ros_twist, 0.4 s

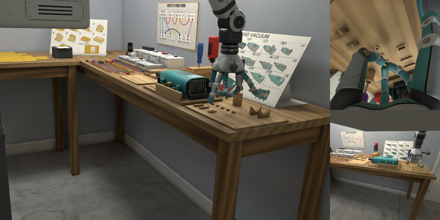R 671 -4 911, 3 0 -100, -12 99 -1, 7, tips 0 -11 132, 106 -34 135, 7 9 132, -7 9 132, -106 -34 135. Base. Camera -69 -916 1179, 46 84 -27, 88 -47 4

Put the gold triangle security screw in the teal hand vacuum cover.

twist: {linear: {x: -0.103, y: 0.197, z: 0.108}, angular: {x: -0.02, y: -0.19, z: 0.13}}
gripper: {position: 0.005}
thumb: {thumb_x: 0.000, thumb_y: 0.000, thumb_z: 0.000}
index: {index_x: 0.000, index_y: 0.000, index_z: 0.000}
middle: {middle_x: 0.000, middle_y: 0.000, middle_z: 0.000}
ring: {ring_x: 0.000, ring_y: 0.000, ring_z: 0.000}
little: {little_x: -0.002, little_y: -0.001, little_z: -0.002}
cmd_vel: {linear: {x: 0.000, y: 0.000}, angular: {z: 0.000}}
